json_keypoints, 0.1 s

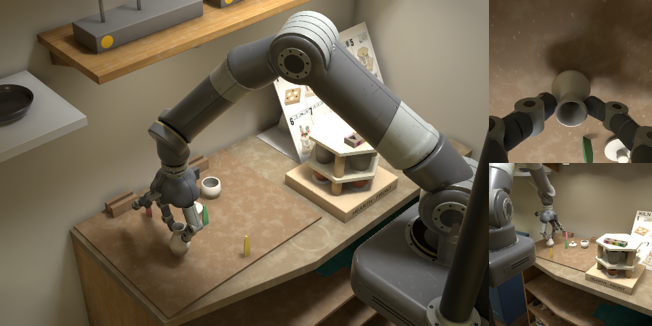R 598 233 85, 0 1 -100, 100 2 0, 27, tips 0 -27 176, 30 125 157, 0 24 178, -30 120 161. Base. Camera -350 921 1163, 58 -55 -60, -69 -73 1
{"arm": {"points": [597.5, 231.9, 204.7, 574.1, 232.2, 84.6, 621.2, 233.0, 84.7], "thumb": [0.0, -26.5, 175.6], "index": [30.3, 125.0, 156.5], "middle": [0.0, 23.9, 177.6], "ring": [-30.3, 120.0, 161.1]}, "base": [0.0, 0.0, 0.000]}

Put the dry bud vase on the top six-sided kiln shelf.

{"arm": {"points": [597.4, 231.9, 204.9, 575.5, 232.2, 84.8, 619.8, 232.9, 85.0], "thumb": [0.0, -25.5, 175.6], "index": [30.3, 124.8, 156.7], "middle": [0.0, 23.8, 178.6], "ring": [-30.3, 124.7, 156.7]}, "base": [-0.2, 0.0, 0.000]}
